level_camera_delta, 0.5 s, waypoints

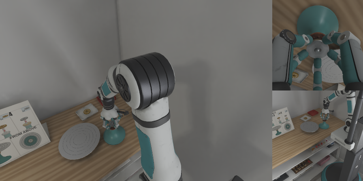R -148 665 488, 0 100 0, -92 0 -39, 43, tips 0 -30 145, 28 -9 146, 18 24 146, -17 23 145, -27 -9 145. Base. Camera 799, 0 64 77, 100 0 0

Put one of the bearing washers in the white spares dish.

R481448516500500500485t500506497i490503496m494492496r506493496l509503496
